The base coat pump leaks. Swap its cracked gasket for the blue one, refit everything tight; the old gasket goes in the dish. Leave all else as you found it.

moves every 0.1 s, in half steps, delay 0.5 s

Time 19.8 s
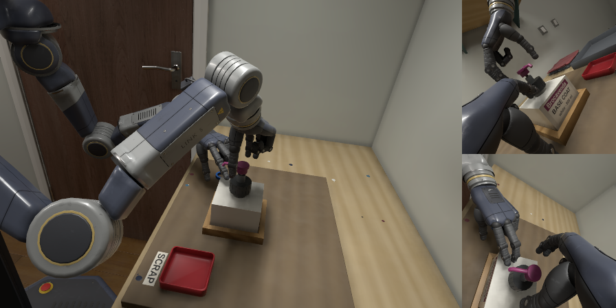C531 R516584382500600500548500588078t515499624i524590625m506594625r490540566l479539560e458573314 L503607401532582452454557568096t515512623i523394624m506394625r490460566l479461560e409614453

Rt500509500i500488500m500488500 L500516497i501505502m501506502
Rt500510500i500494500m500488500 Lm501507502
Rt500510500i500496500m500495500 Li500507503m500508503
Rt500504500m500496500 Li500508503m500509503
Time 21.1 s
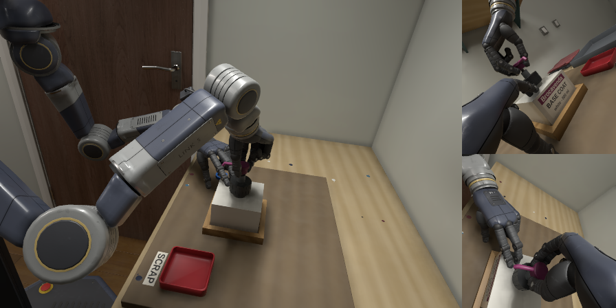C531 R516587382500600500548500588015t515532624i524560625m507563626r490540565l479539558e457576314 L504612401534580451455560566096t515512623i524391623m507390624r490460566l479461560e406616452

R498498499t500516495i498491497m500490496l500500498 Li500511503
R498494499t500515495i498492497m500491496r500501498l500501498 Li500511503m500514502
R501488498t500514496 Li500511503m500514502
R500482500t500513496l500501499 Li499512503m500514502
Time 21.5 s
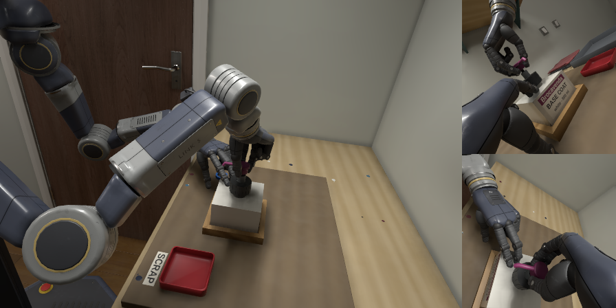C531 R516587382500600500548500588014t516532624i525559625m506562625r490540561l479540555e457576314 L503611401534580451455560566096t515512623i524392623m506391625r490460566l479461560e407616452

R498476499t500514496r499501499l500501499 Lm500515502
R498472499i499491497
R500468500
R498478499r500502499 Li499512503
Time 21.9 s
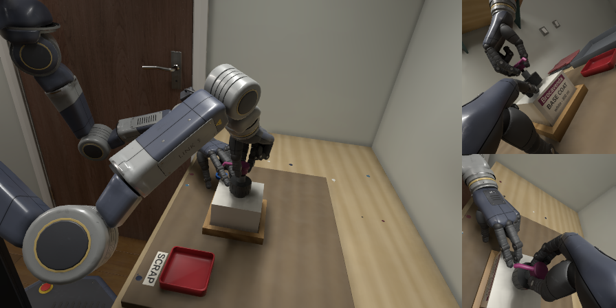C531 R516587382500600500548500588015t516532624i524560625m506563626r491540558l479540553e457576314 L504611400534580450455560566096t515512623i524393624m506392625r490460566l479461560e407616452

R500486500t499510497i499495498m499493497 Li500513503m500515502
R500486503 Li500514504
R499490502t500510497 Li500515504
Rt501513497i499494499m500492497 Lm500515503
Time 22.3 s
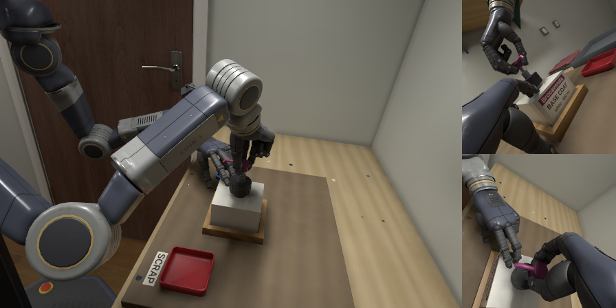C531 R516586382499600500548501588015t516531624i523560625m506563626r490541557l478541551e458574314 L504611400534580450455560566096t515512623i524394624m507392625r490460566l479461560e407616452

R500498500t501516495i498493498m500490496
Rt501517495i498492498
Rt501515495 Lm500515502
Ri499493497m500491496
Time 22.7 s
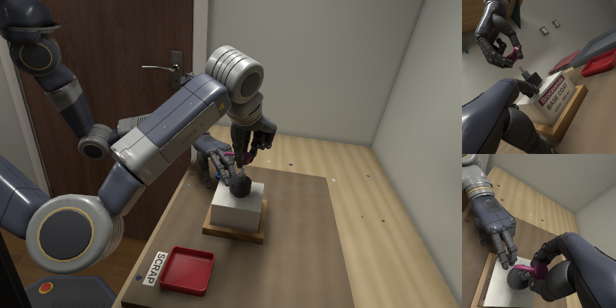C531 R516580382500600500548500588015t515531624i524559625m506563625r490543556l478542551e459572315 L504611400534580450455560566096t515512623i524394624m506393625r490460566l479461560e407616452

R499500502t501514496
Rt501513496i499494498m500491497 Li499514503
R498500503t501515496i499493498
Rt501516495i498492498m500490496
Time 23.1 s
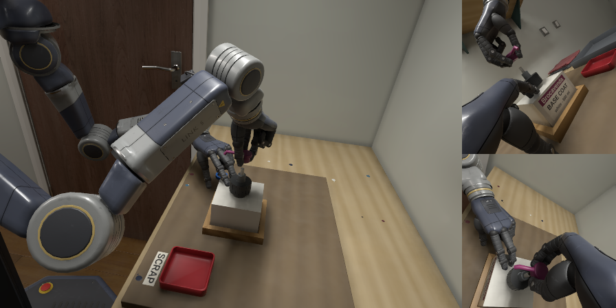C531 R516580382500600500548500588015t515531624i524559625m506563625r490543556l478542551e459571315 L504611400534580450455560566096t515512623i524395624m506393626r490460566l479461560e407616452

hold
Rt501515496i498493498
R501498498500502500500t501513496m499491496 L497518500m500515501
R506498492500506500500t501512497i499494498m499492497 L497504500
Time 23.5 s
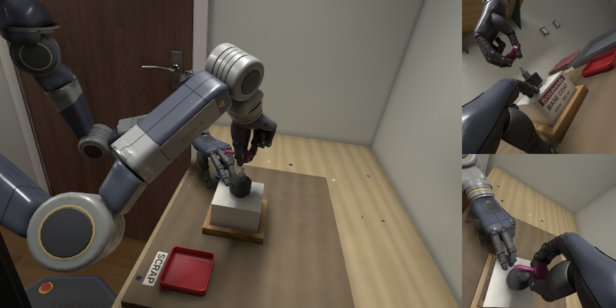C531 R516580382500600500548500588015t515531624i524559625m506563625r490543556l478542551e459571315 L504611400534580450455560566096t515512623i524395624m506393626r490460566l479461560e407616452

R513498482500512500500t501511497i499495498 L496490502
R519496474500520500500t501510497m500493497 L494478505505500504500i500513503
R524492468501526498500 L486470512503496502500i500511503m500508501
R528492459501532498500e497492480 L475466527503490502500m500500501
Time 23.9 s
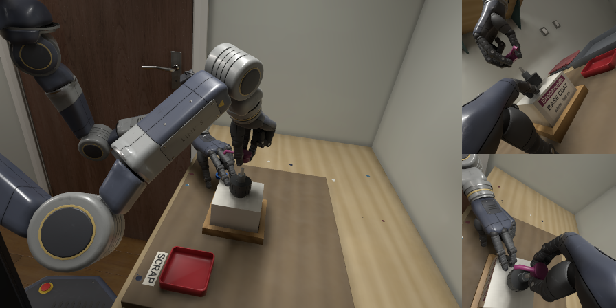C531 R516580382500600500548500588015t515531624i524559626m506563626r490543556l478542551e459571315 L504611400534580450455560566096t515512623i524395624m506393625r490460566l479461560e407616452

R533494452500536500500e497490480 L464466538502486501500i500490498m500489499
R535502449500538500500i499496499e497494483 L460468545500484500500i500486496m500488498
R537514450500538500500 L460470545500484500500i500487496m500491498
R538536448498538499500 L467476535500488500500
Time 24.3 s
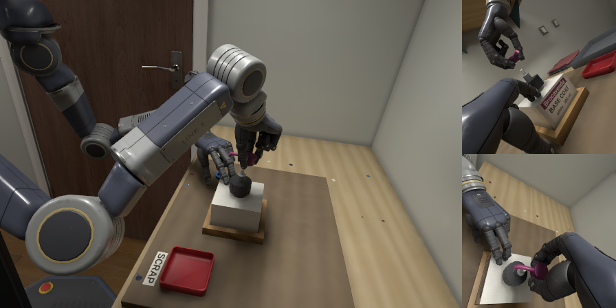C531 R519579378499600500556500583015t515530624i523559625m506562626r490543556l478542551e459571314 L503608401533581452454559567093t515512623i523405627m506405626r490460566l479461560e408615453

R539556447498538499500 L478484523500492500500i501494498m500498500
R538564446500538500500 L489492512502494501500
R538566446500538500500 L495498504502498501500
R539566447498538499500
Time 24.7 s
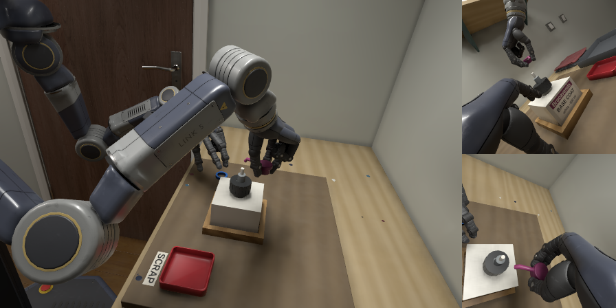C531 R526579369500600501576500566015t515530624i523559625m506562626r490543556l478542551e458570309 L497601408537582456447558563096t515512623i523401626m506398626r490460566l479461560e402617452

R538564448498536499500
R534560453500532500500
R528554461501528498500
R519548471500522497500e496508502
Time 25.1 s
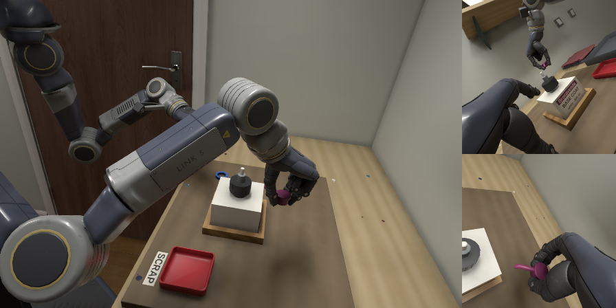C531 R535589357500600500591500541016t515530624i523560626m506562626r490543556l478542551e455575307 L492597414540582459443557558096t515512623i524397625m506394625r490460566l479461560e398618450

R510544483498514499500
R504542491
R501544498500502500500
R498536499
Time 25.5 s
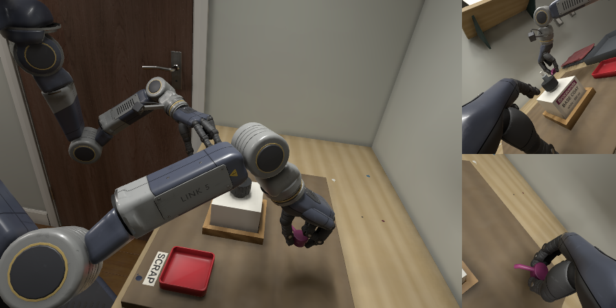C531 R544604345499600500599501514016t515530624i523560626m506562626r490543556l478542551e453579307 L492598414540582459443557559096t515512623i524396625m506394625r490460566l479461560e398618450

R497528500
R497512500
hold
R497500500
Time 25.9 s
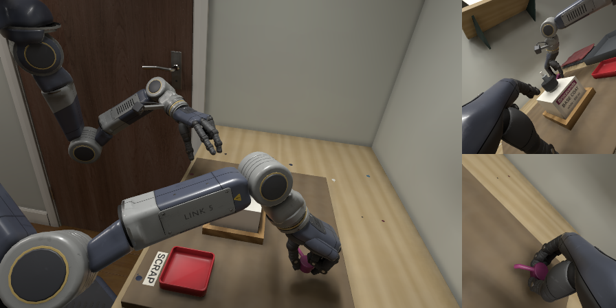C531 R548615341500600500600500503016t515530624i523560626m506562626r490543556l478542551e452582308 L492598414540582459443557559096t515512623i524396625m506394625r490460566l479461560e398618450

hold
hold
hold
hold
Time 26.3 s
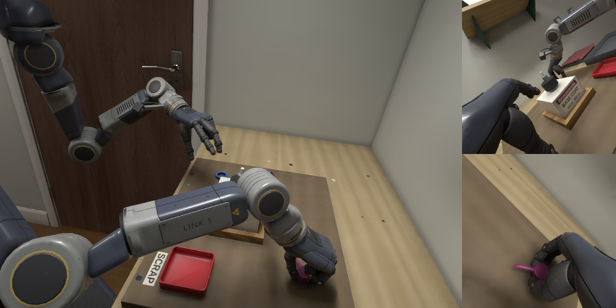C531 R548621341500600500600500502015t515530624i523560626m506562625r490543556l478542551e450584309 L492598414540582459443557559096t515512623i524396625m506394625r490460566l479461560e398618450

L499500502
Rt499510497i500495498
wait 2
Rt500505499i499498500m500497499
Rt501500500i499501500m500500501
Rt501499500i500502500m500502500
Rt500498500i500503500m500503500
Rt500497500i500504500m500504500
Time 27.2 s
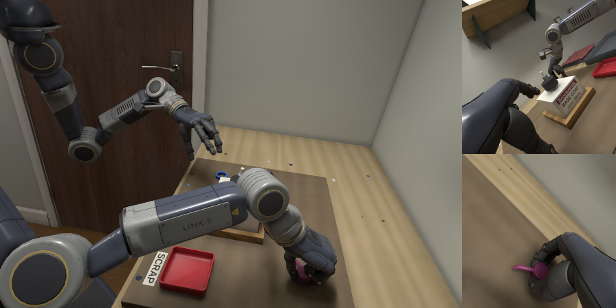C531 R548621341500600500600500502015t515530624i524559625m506562625r490543556l478542551e450584309 L492598414540582459443557559096t515512623i524396625m506394625r490460566l479461560e398618450

R498498499t500492500i500511500m500509500r500499502l500499501
Rt500481500i500522500m500519500r500500504l500499504
Rt500473499i500528499m500529498r500499503l500499503
Rt500474500i499532498m501535496r500498506l501499505
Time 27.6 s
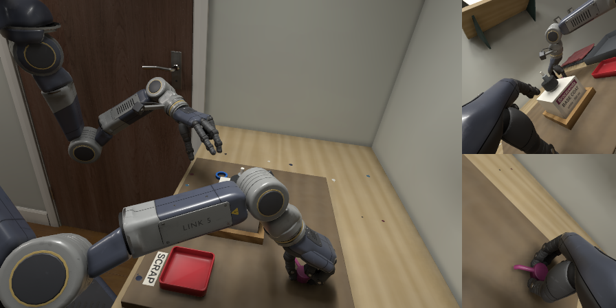C531 R548621341500600500600500502018t515528624i524560625m506563626r490543556l478542551e450584309 L492598414540582459443557559096t515512623i524396625m506394625r490460566l479461560e398618450

Rt500484500i500519499m501524497r500498505l500500503
Ri500506500m500506501r500499505l500500503
Rt500499500m500496503r500500502
Ri500498501m500494502r500500502
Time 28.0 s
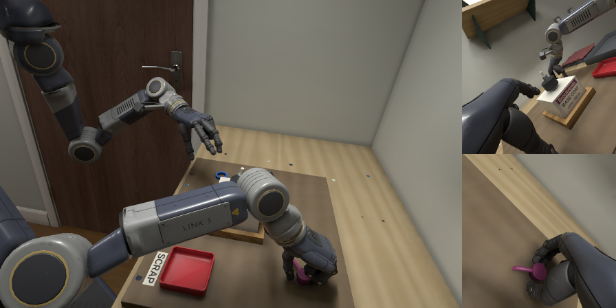C531 R548621341500600500600500502038t515519624i524573625m506573625r490542558l478541553e450584309 L492598414540582459443557559096t515512623i524396625m506394625r490460566l479461560e398618450

Rr500500501l501500501
hold
Rl500499501
R497494500l500499501
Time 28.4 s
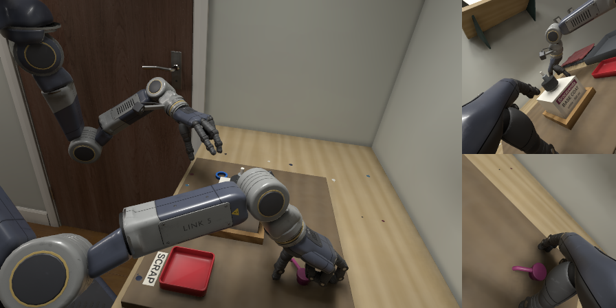C531 R548621340500600500600500502095t515494624i523602624m506605623r490540564l478540557e450584309 L492598414540582459443557559096t515512623i524396625m506394625r490460566l479461560e398618450

R497486500
R497472500
R497458500
R495450506500506500500
R488450513500514500500
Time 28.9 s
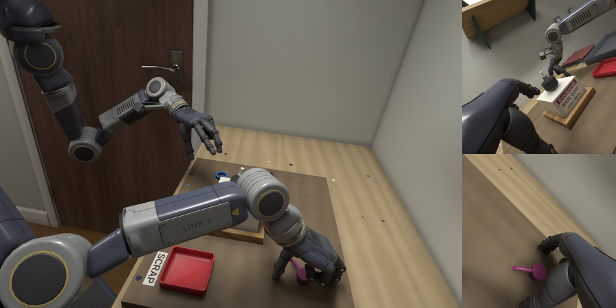C531 R548621340500600500600500502090t515494624i523600625m506600625r490540566l479540559e450584309 L492598414540582459443557559096t515512623i524396625m506394625r490460566l479461560e398618450

R479450525500522500500
R473450533500532500500
R470454540500536500500e519480521
R469454539500538500500
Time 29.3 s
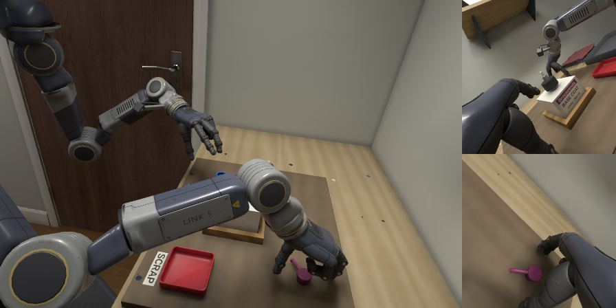C531 R548615341500600500600500502091t515494624i523600625m506600625r490540566l478539560e451582308 L492598414540582459443557559096t515512623i524396625m506394625r490460566l479461560e398618450

R469452539500538500500
R469454539499538502500
R468454541499538502500
R468454541500538500500
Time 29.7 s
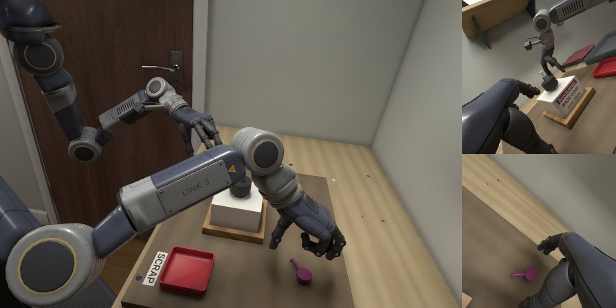C531 R544604345500600501599500485091t515494624i523600625m506600625r490540566l478539560e454580311 L492598414540582459443557559096t515512623i524396625m506394625r490460566l479461560e398618450

R469456539500536500500
R470456537499538502500
R471458536499536502500
R473468533500530500500
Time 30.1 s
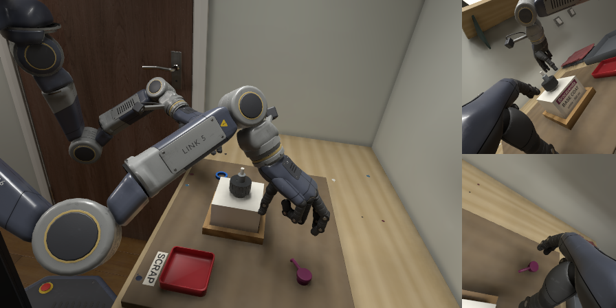C531 R537594354500600500590500457091t515494624i523600625m506600625r490540566l478539560e458575318 L492598414540582459443557559096t515512623i524396625m506394625r490460566l479461560e399618450

R475474531500526500500e511444516
R473482533500528500500e518400496
R472488531500536500500e512386504
R469494532502538501500e503398527 Le502500504
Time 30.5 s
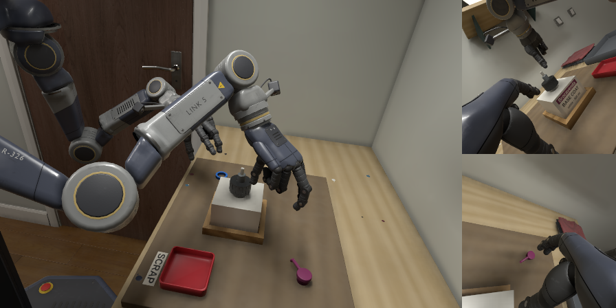C531 R532586362501600500577500436091t515494624i523600625m506600625r490540566l478539560e462568329 L492598415540582459443557559096t515512623i524396625m506394625r490460566l479461560e399618450

R469496535502538501500e494416542
R472498534502534501500e489434552
R473500530502530501500e488452553
R479506522502522501500e489476539
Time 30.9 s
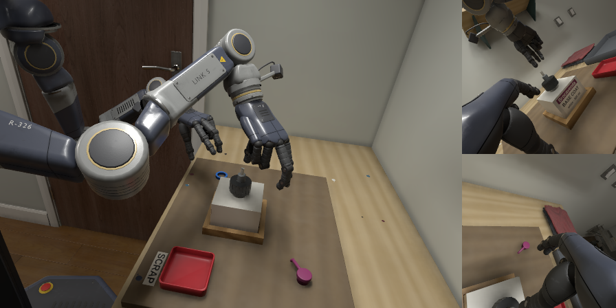C531 R525579371501600499557499418091t515494624i523600625m506600625r490540566l479539560e465554334 L492598415540582459443557559096t515512623i524396625m506394625r490460566l479461560e398618450

R486518512500514500500e496498529
R492532504
R496542502502502501500
R497542498
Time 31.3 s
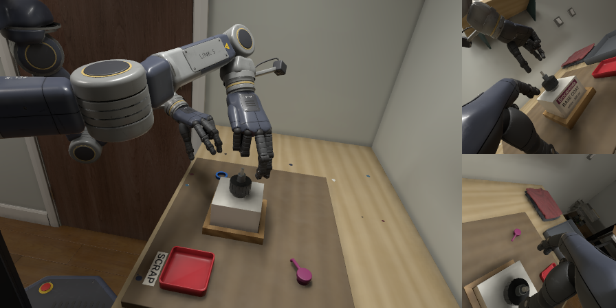C531 R519578379501600499532499405091t515494624i523600625m506600625r490540566l478539560e464535342 L492598415540582459443557559096t515512623i524396625m506394625r490460566l479461560e398618450

R497534498
R497520498
R498506499
hold
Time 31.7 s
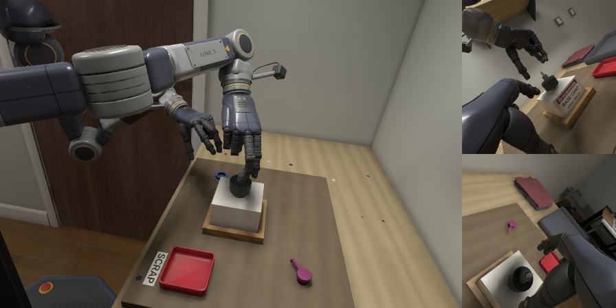C531 R516582382501600499520499402091t515494624i523600625m506600625r490540566l478539560e463533348 L492598415540582459443557559096t515512623i524396625m506394625r490460566l479461560e398618450

hold
hold
hold
R497498498
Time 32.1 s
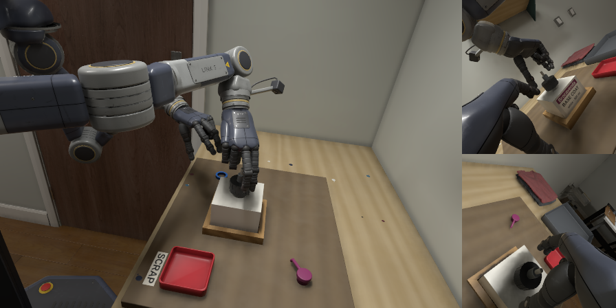C531 R516590382500600500519500402091t515494624i523600625m506600625r490540566l479539560e464537347 L492598415540582459443557559096t515512623i524396625m506394625r490460566l479461560e398618450

R495498496
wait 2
R497508498t500502500i500498500m500498500
R495518496t500510500i500490500m500489500
R495524496t500512500i500488500m500487500
R497524498t500511500i500489500m500488500
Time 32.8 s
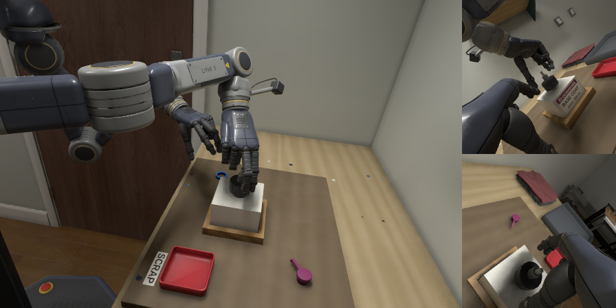C531 R516590382500600500520500402091t515494624i523600625m506600625r490540566l479539560e464537347 L492598415540582459443557559096t515512623i524396625m506394625r490460566l479461560e398618450

R498520499t500511500i500489500m500488500
R498512499t500511500i500488500m500488500
R497504498t500510500i500489500m500488500
R497500498t500510500i500490500m500494500
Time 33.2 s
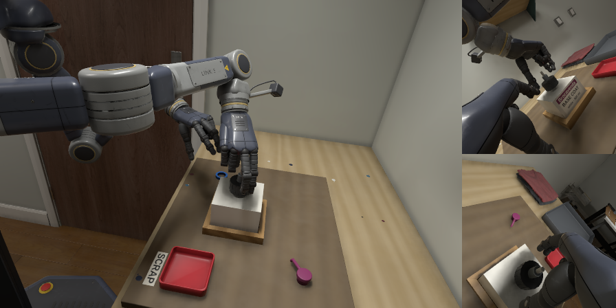C531 R516592382500600500520500402083t515498625i523595626m506596625r490540566l479539560e464538346 L492598415540582459443557559096t515512623i524396625m506394625r490460566l479461560e398618450

Rt500497500i500498500m500501500
Rt501520496i499491498m500491497r500500499l500500499
Rt504542485i498480494m499480492r500500497l501500497
Rt506555473i497471490m499473488
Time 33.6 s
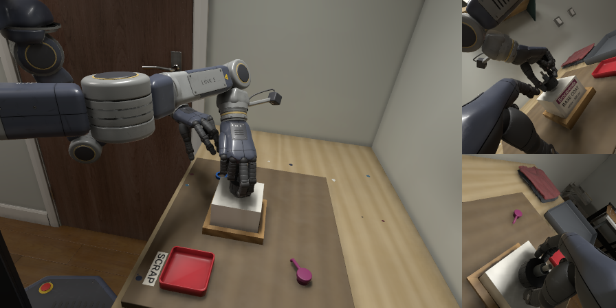C531 R516596382500600500520500402055t515511625i523582626m506581625r490540566l479539560e464541346 L492598415540582459443557559096t515512623i524396625m506394625r490460566l479461560e398618450

R497498498500496500500r500500497l501501497
R497498498500476500500t506555472i497469489m499470487r500500497e502488477
R497498498500452500500t506553474m498471488r500500497l500500498
R500498497501426498500t505549478i496473491m496474490r500500497l500500498
R498498499500408500500t506543483i495477493m495477492r500500497l500500498e501478411
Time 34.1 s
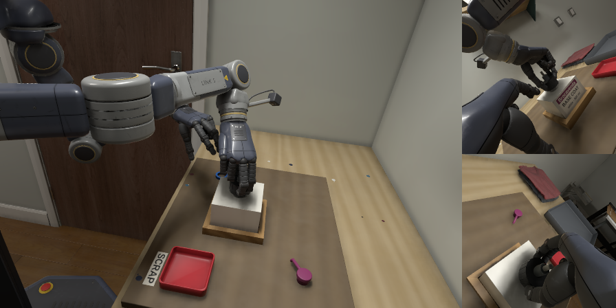C531 R516597382500600500520500402041t515518624i524574625m506574625r490540565l479539558e464541346 L492598415540582459443557559096t515512623i524396625m506394625r490460566l479461560e398618450

R497498498500402500500t505536488i496481495m499481494l500501498
R497498498500400500500t504528493i497485497m500485496r500501497l500501498e488482402
R497498498500398500500t502523494i497486497m501487496l500501498
R496500499500398500500t500521495i498487497m501488497e477504403
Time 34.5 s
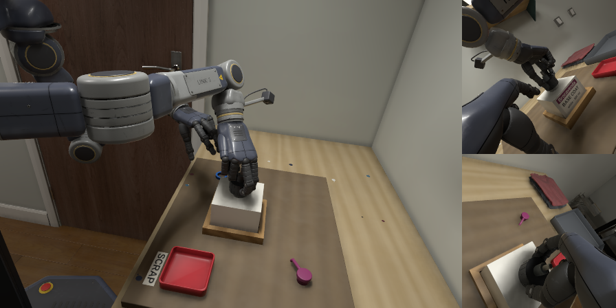C531 R516597382500600500538500407039t514519624i527572625m510574625r490540561l479540555e465539341 L492598415540582459443557559096t515512623i524396625m506394625r490460566l479461560e398618450

R496500499502400501500t499524494i499485497m500486496r499501499l500501499
R496500499502404501500t500534490i498480495m499481494r499502500e475522427
R494500501503412500500t501544482i497473492m499475490e478512446
R496498499502420501500t502546480i497472491m499474489r500501500
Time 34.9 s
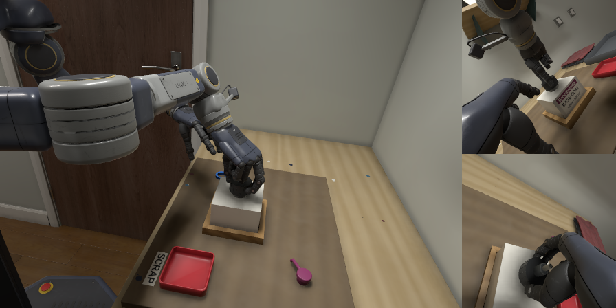C531 R516597382500600500585500448040t516518624i524574625m505573625r490540558l479540553e464535320 L492598415540582459443557559096t515512623i524396625m506394625r490460566l479461560e398618451

R496498499502424501500t502546481r500501499
R496498499502426501500t502545482i497473492m500474490
R497498498500426500500t502543483i497474492m500476490
R497498498499420502500t502538487i498477494m500479493
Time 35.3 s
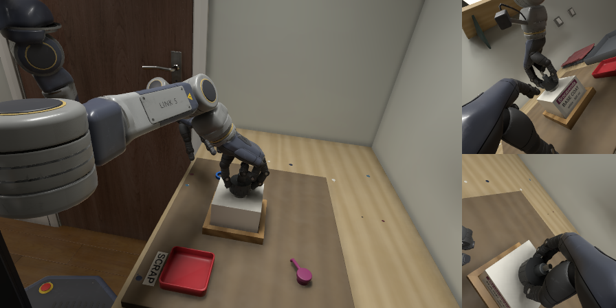C531 R516596382500600499595500530040t518519624i524574626m506574625r490542556l478542551e459537301 L492598415540582459443557559096t515512623i524396625m506394625r490460566l479461560e398618450

R497498498500414503500t501534489i498479495m500481494
R497500498500410503500t501530491i498481495m501482494
R497500498499410502500t501528492i498483496m500483494
R497500498499412502500t501526493m500483495
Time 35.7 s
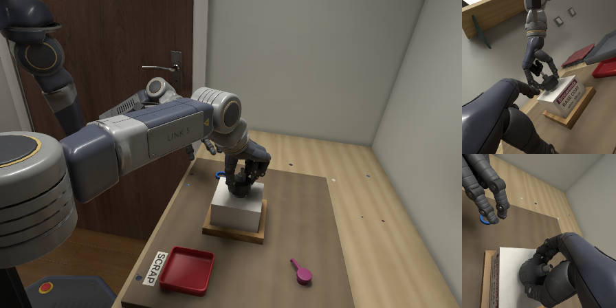C531 R516596382500600500562500578040t516519624i524574626m505574625r490543556l478542551e456544296 L492598415540582459443557559096t515512623i524396625m506394625r490460566l479461560e398618450

R495500496499424502500t501527493
R496500495500442500500t501530491i497482495m500482494
R496500495500468500500t502534490i497481495m500481493
Rt503536488i497480494m499479492
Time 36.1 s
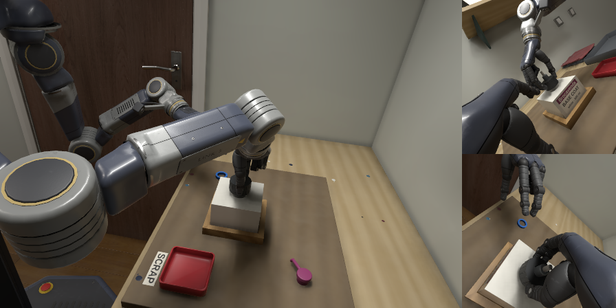C531 R516596382500600500503500600040t515519624i524574626m506574626r490543556l478542551e460553306 L492598415540582459443557559096t515512623i524396625m506394625r490460566l479461560e398618450

Rt504540486i498478494m499478492
hold
Rt503531491i498483496m500482494
Rt501511498i499494499m500494498
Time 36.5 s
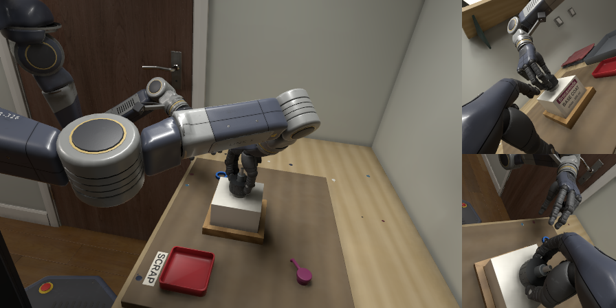C531 R516596382500600501449499586040t515518624i524573626m506574625r490543556l478542551e465550326 L492598415540582459443557559096t515512623i524396625m506394625r490460566l479461560e398618450

R498500496498508499500t500499500i499501500m500501500
R498500496498526499500t500498500i500502500m500502500e498506459
R498500496500546500500t500497500i500503500m500503500
R498500496500568500500t501496500i500503500m500503500e482518407
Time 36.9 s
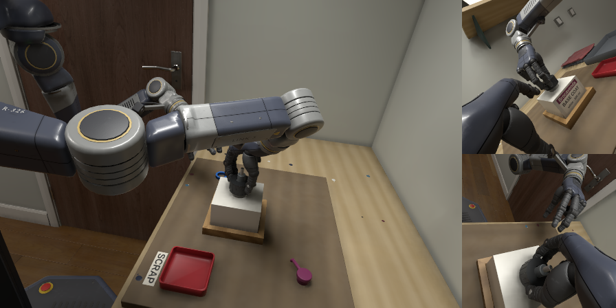C531 R516596382500600500445499584040t514519624i524573626m506574625r490543556l478542551e465550329 L492598415540582459443557559096t515512623i524396625m506394625r490460566l479461560e398618450

R498500499501586498500t501495500i499506500m500505500r500498504l500498504
R497498500501594498500t501497500r500499503l500499503e468504405
R496496502503594500500t500499500r500498506l501498506
R496496502503588500500i500499500m500499500r500500504l501500503e479468447
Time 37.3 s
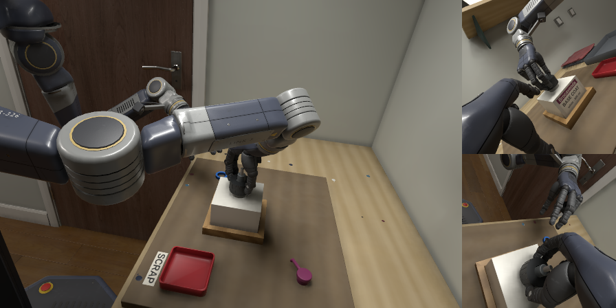C531 R516596382500600499456500590045t514516624i524576626m506577626r490543556l478542551e465550325 L492598415540582459443557559096t515512623i524396625m506394625r490460566l479461560e398618450

R498496503503580500500t500501500r500500504l500500503
R496498502501576498500r500500502l500500502
R496500502500576500500r500500502
R497498500502576501500e509468519
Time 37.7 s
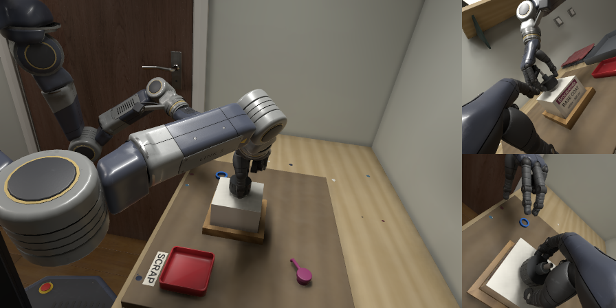C531 R516597381500600499519501598055t515512624i523582626m506582626r490542559l478540554e460553304 L492598414540582459443557559096t515512623i524396625m506394625r490460566l479461560e398618450

R499498502502578501500r500500501l501500501
R499500502500586500500r500499501e520474550
R499500502500594500500
R499498502500600500500r500499501e528482587
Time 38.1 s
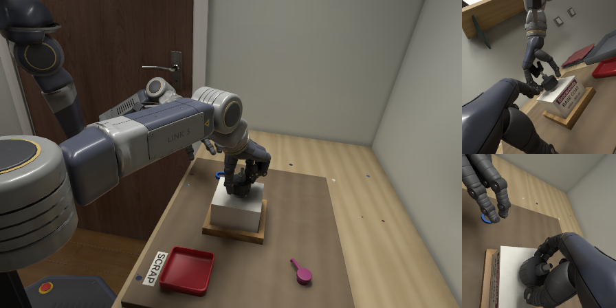C531 R516596381500600499571500570054t515512624i523581626m506581626r490541564l478540558e456544296 L492598414540582459443557559096t515512623i524396625m506394625r490460566l479461560e398618451

R498496499500602500500
R498498499498602499500l500499501e520500601
R497500500500602500500
R497498500499602502500
